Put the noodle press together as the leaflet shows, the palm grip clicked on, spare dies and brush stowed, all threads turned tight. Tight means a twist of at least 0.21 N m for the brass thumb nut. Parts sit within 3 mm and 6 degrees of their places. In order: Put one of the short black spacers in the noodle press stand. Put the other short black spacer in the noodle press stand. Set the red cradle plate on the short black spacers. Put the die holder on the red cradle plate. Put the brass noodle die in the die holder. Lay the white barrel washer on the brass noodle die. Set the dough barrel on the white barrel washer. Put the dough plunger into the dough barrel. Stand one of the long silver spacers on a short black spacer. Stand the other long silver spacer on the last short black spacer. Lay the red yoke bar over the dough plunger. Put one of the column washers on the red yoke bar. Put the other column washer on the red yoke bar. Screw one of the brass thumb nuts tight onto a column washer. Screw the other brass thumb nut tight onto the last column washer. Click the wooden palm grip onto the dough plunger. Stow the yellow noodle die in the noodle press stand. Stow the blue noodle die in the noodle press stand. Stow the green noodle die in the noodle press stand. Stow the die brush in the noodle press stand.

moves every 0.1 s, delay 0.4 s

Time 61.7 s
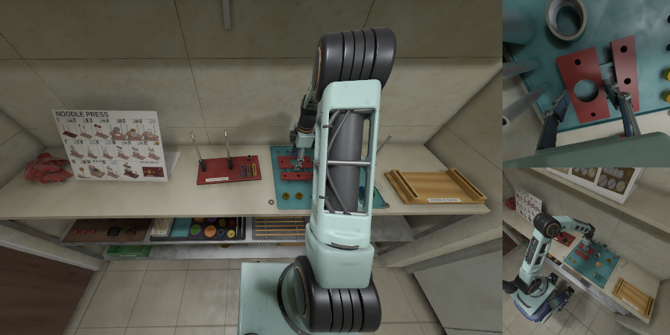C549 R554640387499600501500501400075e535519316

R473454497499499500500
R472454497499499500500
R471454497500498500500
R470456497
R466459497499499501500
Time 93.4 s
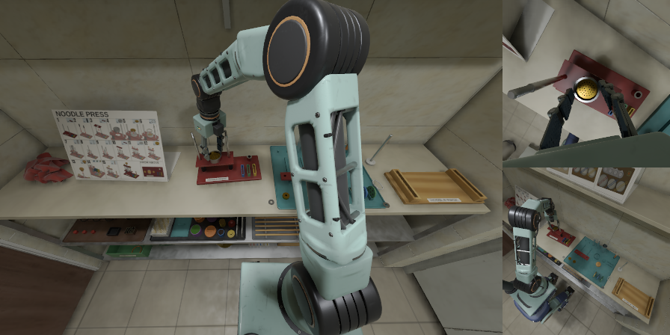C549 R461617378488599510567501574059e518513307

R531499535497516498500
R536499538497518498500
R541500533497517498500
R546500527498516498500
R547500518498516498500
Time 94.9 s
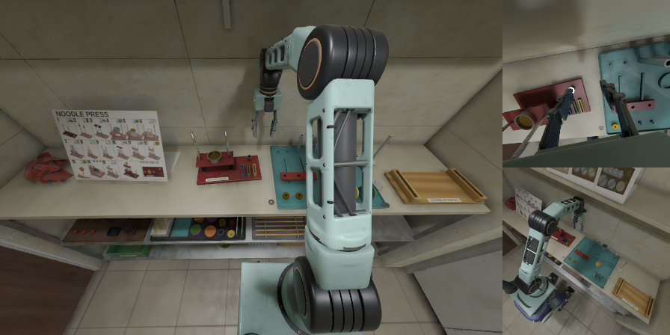C549 R518611402496600501600504507064e532519317

R554500494496517500500
R555501494496518500500
R554501492496518500500
R552501490496518500500
R552503489496518500500
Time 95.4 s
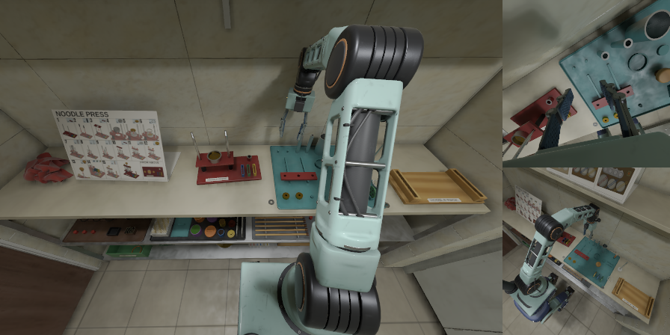C549 R547611398494600496596505473064e542519317

R551504488497518501500
R550505486497518501500
R550506483497518501500
R549507481498517502500
R549508478498517502500
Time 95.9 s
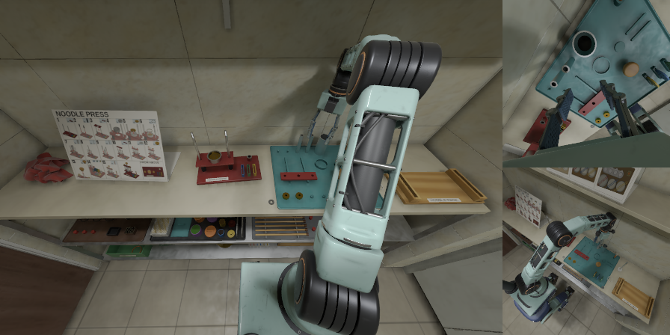C549 R580612392490599490579502438064e557525319

R548510476498518503500
R545511475499518503500
R545511472499518503500
R544512471499517503500
R543513470499517503500
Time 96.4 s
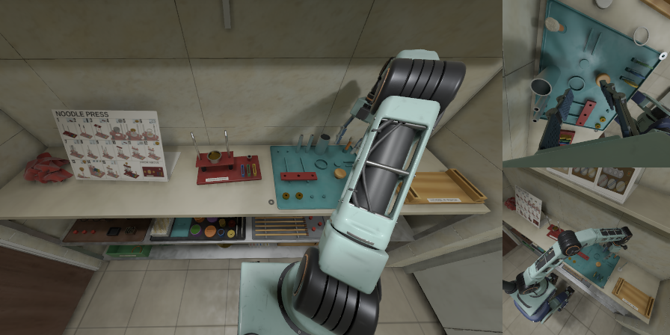C549 R607616381482598491553502415064e571531318

R542513471499518503500
R540514472498518502500
R534518475498515502500
R525522480499511502500
R511525488500506501500
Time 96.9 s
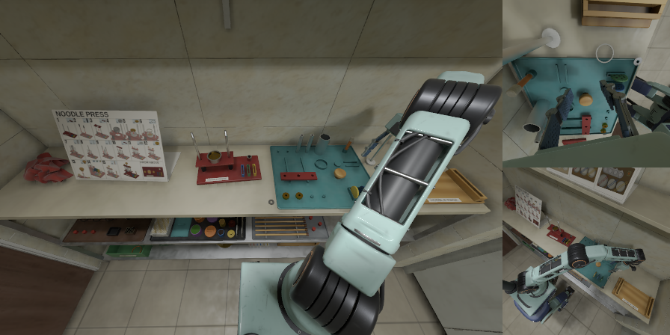C549 R629622367474596496525502403064e583536313

R498522497
R495513500500500499500
hold
hold
hold
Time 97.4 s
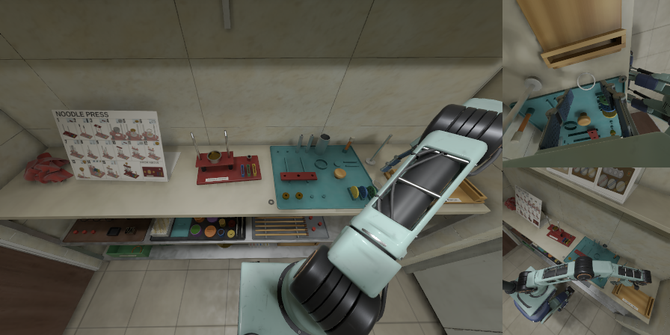C549 R644634354469595501500501400064e594545309

R497507500500500499500
R495514500500500498500
R495515500500500498500
R496513500
R497510500500500499500
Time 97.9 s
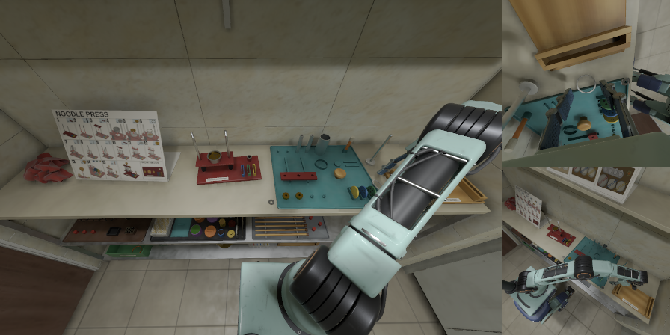C549 R644636355470595501500501400064e593544309

R498507500
hold
hold
R500500500500500500481
hold
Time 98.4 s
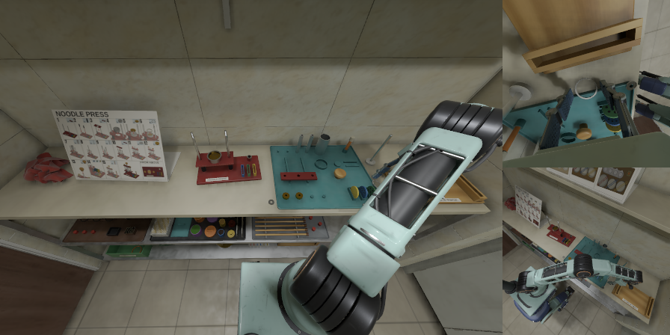C549 R641643355472596501500501400064e592543310

hold
hold
hold
hold
R500491500500500500495
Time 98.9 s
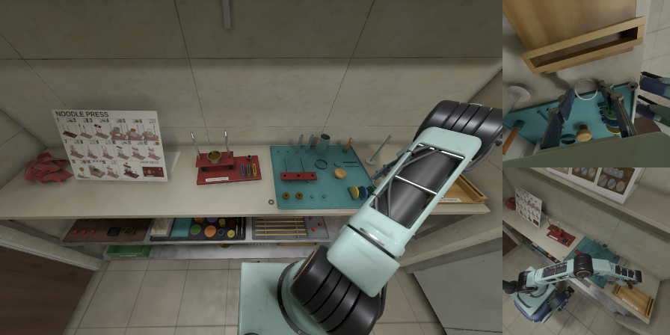C549 R641644355472596501500501400053e592543310

R500483500
R500479500
R500482500
R500489500
hold
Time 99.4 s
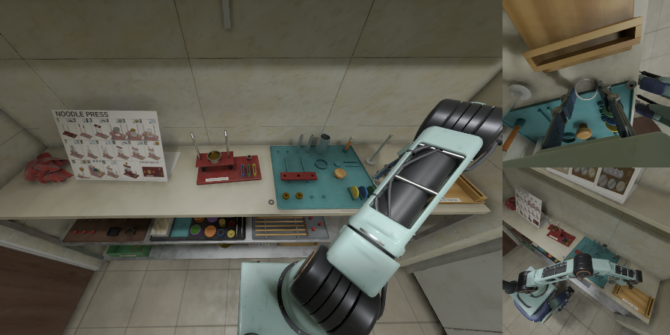C549 R641641355472596501500501400049e592543310

hold
hold
hold
R490496499500498500500
R478490497500496499500
R465484496500494498500
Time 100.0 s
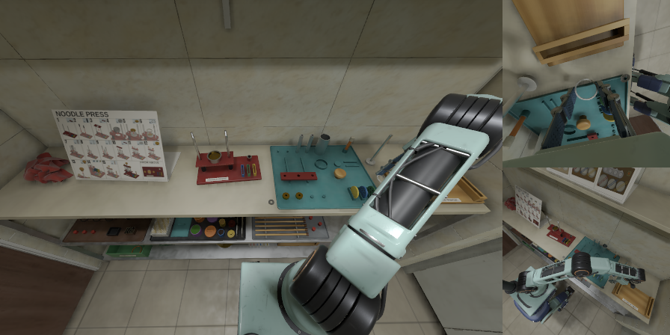C549 R641635354472596501500501400049e591540309

R456480495500491498500e469462488
R452479494500490498500
R452479494500491498500
R451480495500491498500
R452481496499490498500
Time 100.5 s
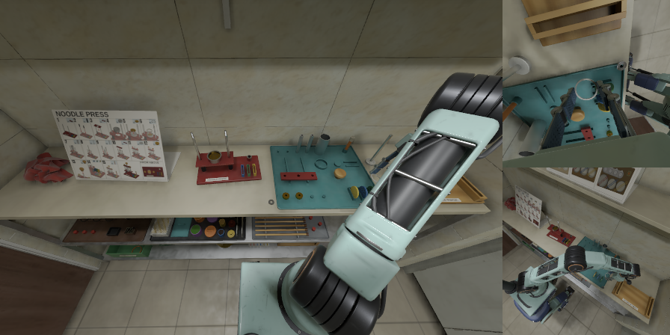C549 R630630353474597500507501400049e583531308

R451482497499490499500
R450484498500491499500
R450487498500491498500
R449489500500491498500
R449491502500490499500
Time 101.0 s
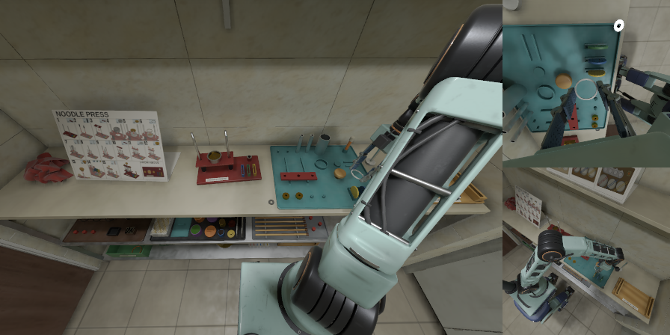C549 R600618351480598496527501404049e561510297

R448492502501490499500
R449494503501490499500
R449496504501490499500
R448498505501490499500
R448499505502491498500
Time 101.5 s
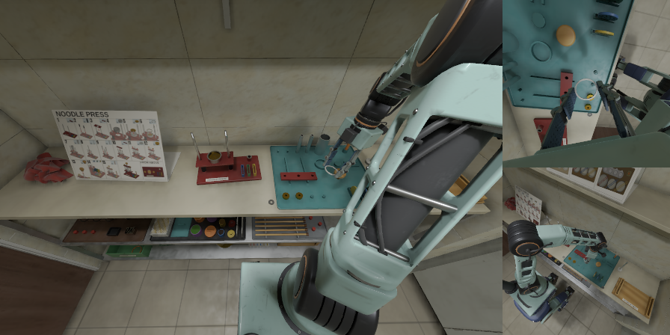C549 R571613351486599494544501410049e546502287

R449499506502491498500
R448500506502490499500
R449500507502490499500
R449500506501491499500
R448500506501491499500
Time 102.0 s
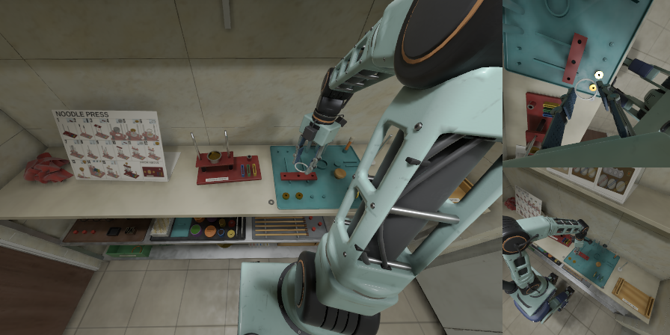C549 R546611354491599494559501419049e539500283

R449500507502491499500
R449500507502490499500
R449500508502489498500
R448500509502488498500
R448500511502488498500
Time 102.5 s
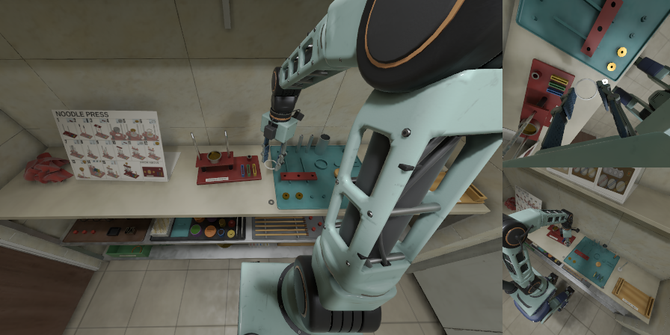C549 R517611358495600495573500431049e533501284

R449500513502490499500
R450501516502493500500
R452500521502493500500
R455500525502492500500
R462503524503492500500
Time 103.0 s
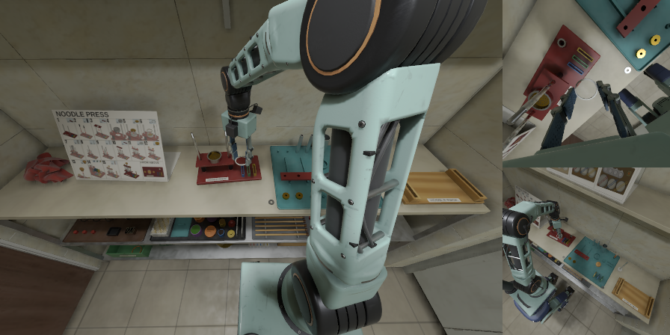C549 R485611364500600498586498449049e523506295

R470505520503493500500
R482510513502496500500
R493514506
R499510502
hold
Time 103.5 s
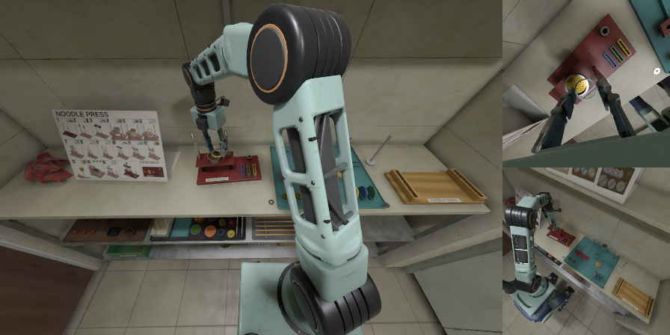C549 R463612376502600501592499462049e511516308

hold
hold
R500502499499500501500
R500503499498500501500
R500504500
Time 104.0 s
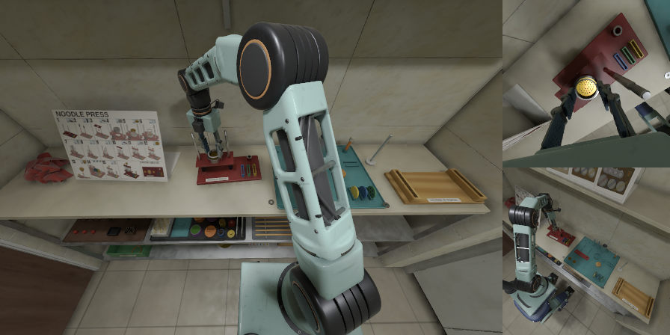C549 R461616378502600502593499463049e510518310

R500504500e504502504
Re504501503
R500500500500500501510
hold
hold
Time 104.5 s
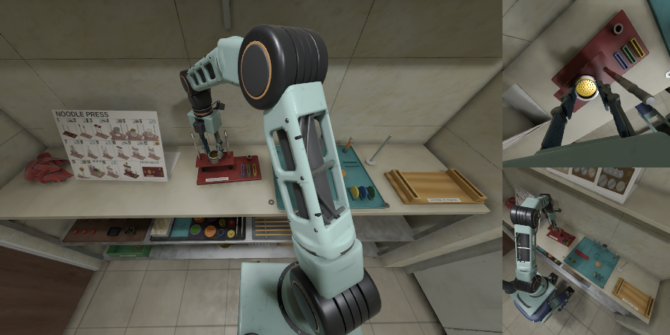C549 R461618378501600500593499463049e510518311

hold
hold
hold
R502490498
R505481494500500499507
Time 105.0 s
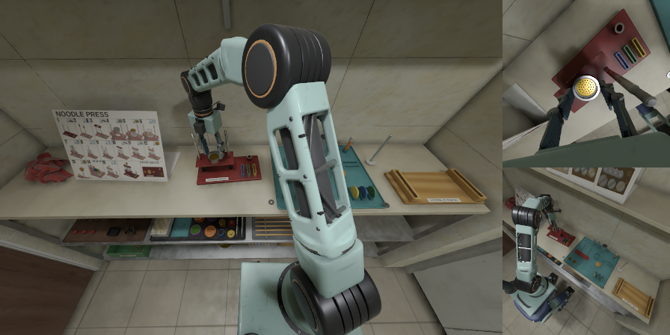C549 R461618378500600500593500463060e511519312

R514483481500501500500
R524491469
R534494467500502500500
R540496472
R547497483499502500500
R551497493
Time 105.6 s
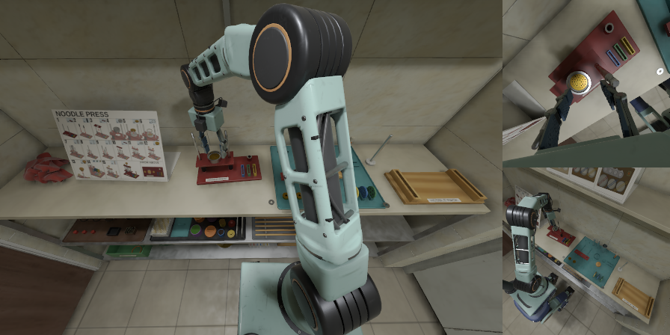C549 R466612372500600500593500462067e514514307

R552497501499502499500
R552497505499502499500
R551497508499502500500
R551497510499502500500
R551497512500502499500
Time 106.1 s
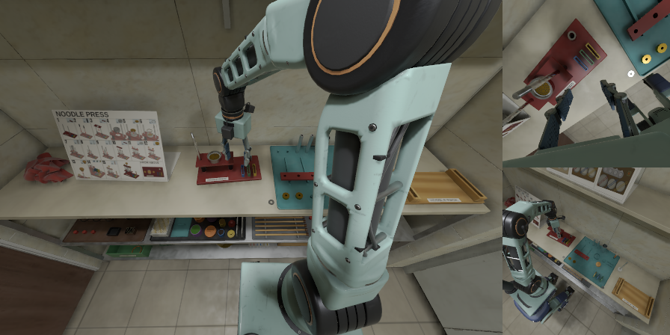C549 R493610362500600501591500459067e527503289

R551497513500502499500
R550497514500502499500
R549497516500502499500
R548497518500502500500
R548497519500502500500
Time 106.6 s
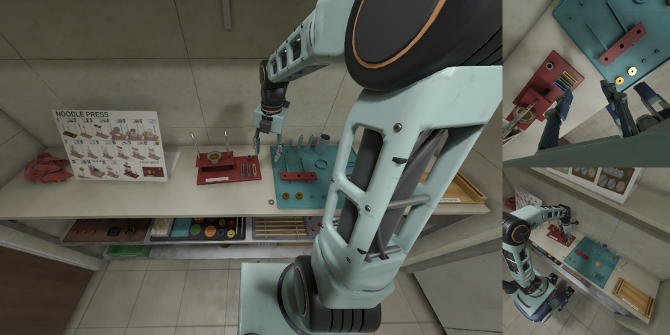C549 R519608366500600501590500456067e532502287

R548497521
R546497523500502499500
R545498526
R544498529501502499500
R542498531501502500500
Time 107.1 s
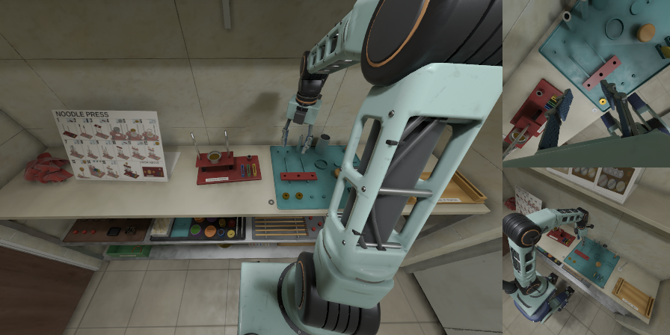C549 R549606377500600500588500453067e541505295

R540497532
R539498534500502500500
R539500535
R536507533501502499500
R531514529
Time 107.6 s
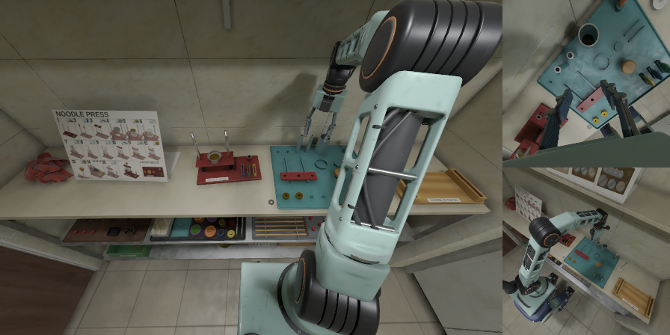C549 R573604392499600500587501450067e551515310

R518520518
R506522506
R500513500
hold
hold
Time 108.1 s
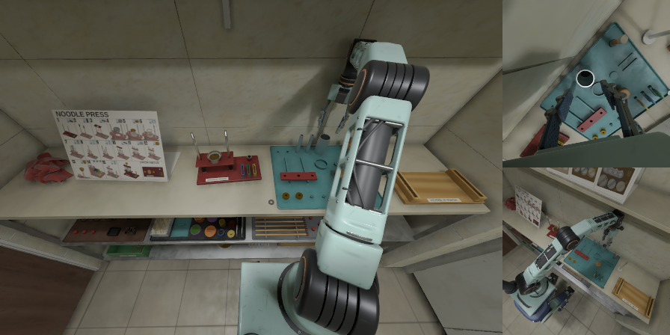C549 R590608407499600500585500447067e559532324

R499509501
R499519502
R499523502
R500521501
R500518500
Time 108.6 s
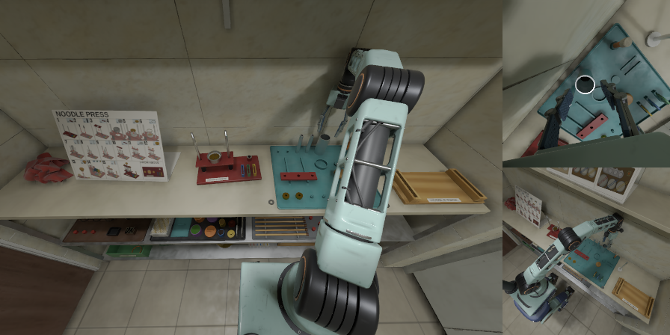C549 R591613408500600500585500447067e560534326

R500514500
R500508500
R500503500
hold
R500499500500500500475
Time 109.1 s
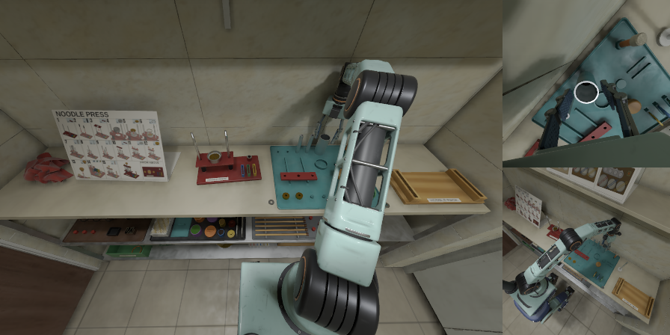C549 R590625408500600500585500447067e561537327

hold
hold
hold
hold
hold
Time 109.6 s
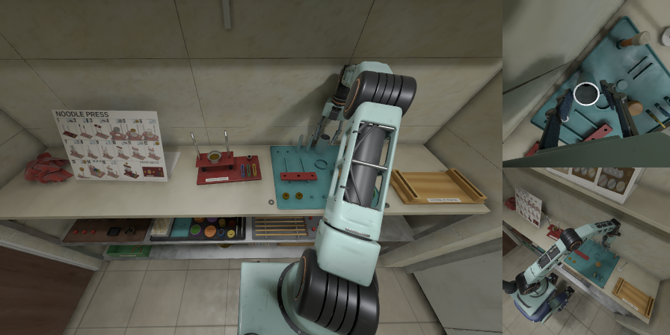C549 R590626408500600500585500447061e561537328

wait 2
R500490499500500500490
R498480496
R493472487501496500500
R486470478500492500500
R477468472500490500500
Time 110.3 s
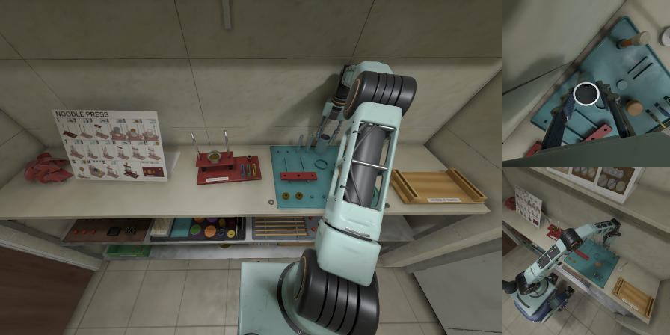C549 R590626408500600500585500447049e561537327

R468470472499489500500
R458475479499489500500
R451481488499488501500
R447488495498486501500
R445491499499485500500
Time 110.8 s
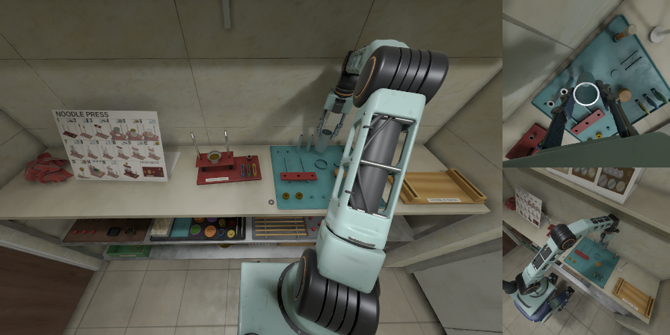C549 R582610398500600502591500458049e554520314

R446493502500486500500
R446494503500487501500e488499500
R446495504499487501500e488501503
R445495505500488500500e484502506
R445496506500489500500
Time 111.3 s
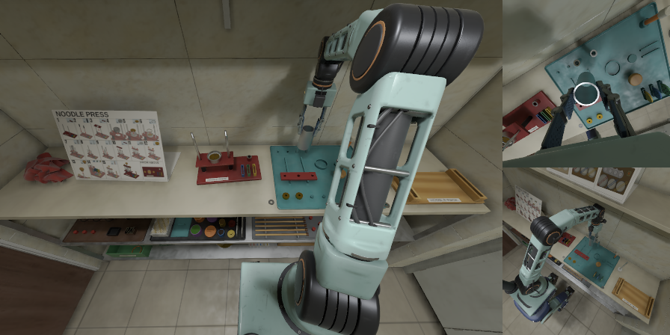C549 R557602394500600501598500479049e546514309

R445496505500488500500
R446496505500488501500
R446496505500488501500
R445496505500488500500
R444496504500487500500
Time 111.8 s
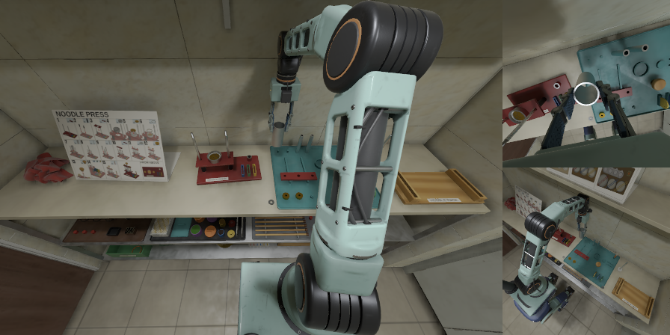C549 R524600397500600500600500505049e535515312

R445496501501486501500
R446495499501485501500
R447495493500486500500
R448495487500487500500
R457495474500488501500
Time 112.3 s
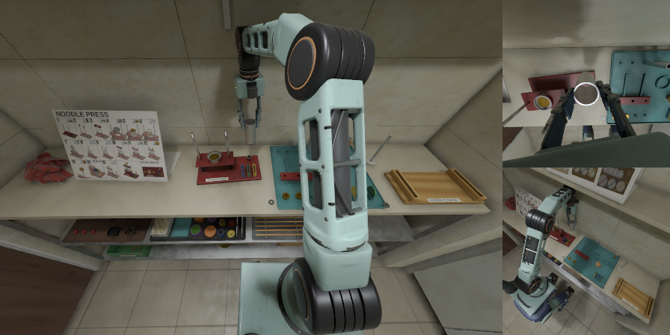C549 R497598400501600499596500527049e526520317

R468494463500489501500
R478496459500489500500
R485500463500490500500
R493508477
R498513490
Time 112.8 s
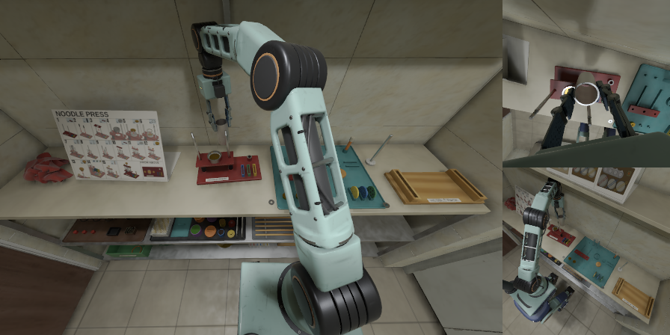C549 R467595391500600500585500553049e514521315

R499511497
hold
hold
hold
hold
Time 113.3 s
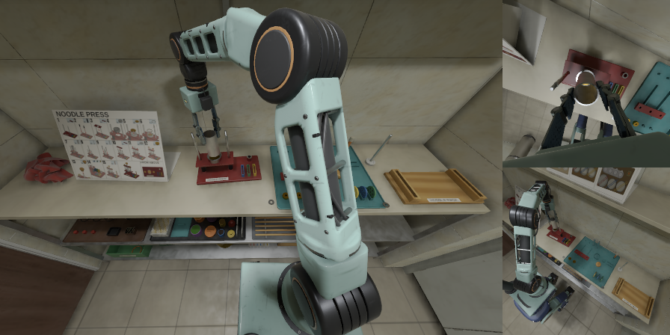C549 R461598378500600500579500561049e514516309

R500501500
R500504500
R501505500
R501505499
R500504499
R500504500500499500500
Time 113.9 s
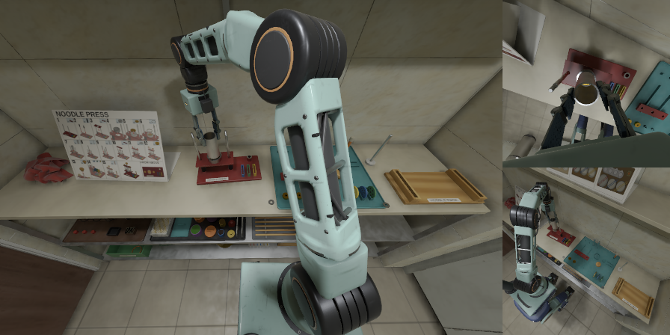C549 R461599378500600500579500561049e514516309

hold
hold
hold
hold
hold
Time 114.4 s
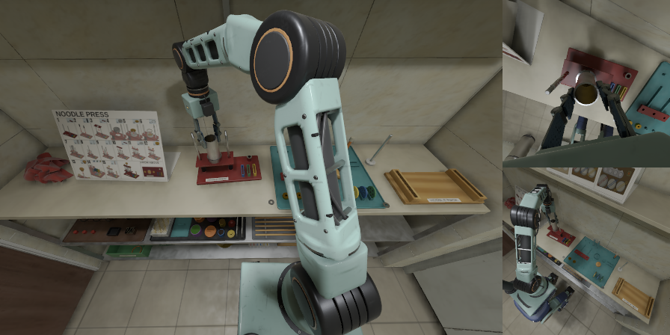C549 R461602378500600500578500562049e514516310

hold
hold
hold
R500500500500500500514
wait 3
R500495500
R500484500
R500473500
R501467500
